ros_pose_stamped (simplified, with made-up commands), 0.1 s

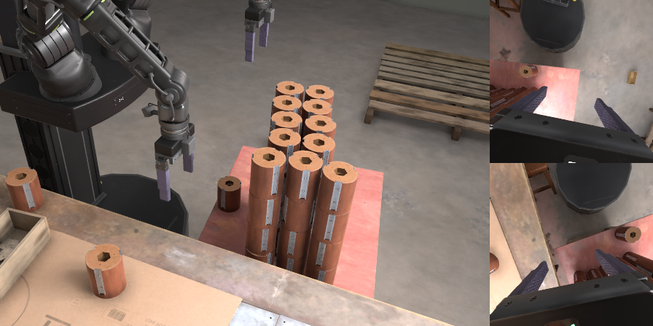R 457 -274 305, 0 0 -100, 0 100 0, 110. L 449 279 423, 0 0 -100, 0 100 0, 110. Camera 938 -1107 1101, -27 74 -61, 93 37 4
right_pose: {position: {x: 0.4569, y: -0.2742, z: 0.3047}, orientation: {x: 0.000, y: -1.000, z: 0.001, w: 0.002}}
right_gripper: {position: 0.1096}
left_pose: {position: {x: 0.4491, y: 0.2788, z: 0.4232}, orientation: {x: 0.000, y: -1.000, z: -0.001, w: 0.001}}
left_gripper: {position: 0.1100}

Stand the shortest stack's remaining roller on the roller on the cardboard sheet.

right_pose: {position: {x: 0.4617, y: -0.2253, z: 0.2861}, orientation: {x: 0.000, y: -1.000, z: -0.001, w: 0.001}}
left_pose: {position: {x: 0.4491, y: 0.2787, z: 0.4232}, orientation: {x: 0.000, y: -1.000, z: 0.000, w: 0.001}}
